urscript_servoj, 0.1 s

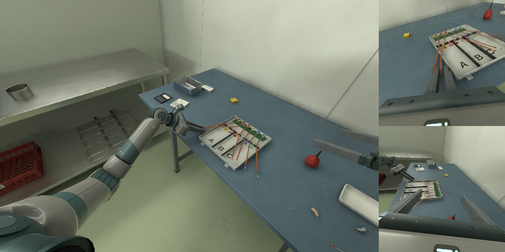R joints 17 43 8 120 -103 69 -14, 628 -322 215, 69 60 -40, 64 -77 -5, 128. L joints 31 24 -19 91 -116 66 -36, 735 147 20, 48 -66 -58, -81 -59 0, 15. Torso joints 737. Camera 134 24 608, 70 22 -68, 30 -95 0
servoj([0.2953, 0.7564, 0.1481, 2.0857, -1.8057, 1.2045, -0.2445]) # right
rq_move(0) # right
servoj([0.5355, 0.4225, -0.3257, 1.5850, -2.0323, 1.1598, -0.6242]) # left
rq_move(226) # left
set_torso([0.737])

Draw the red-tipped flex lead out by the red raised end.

servoj([0.5381, 0.4514, -0.3116, 1.6353, -2.0172, 1.1914, -0.5887]) # left
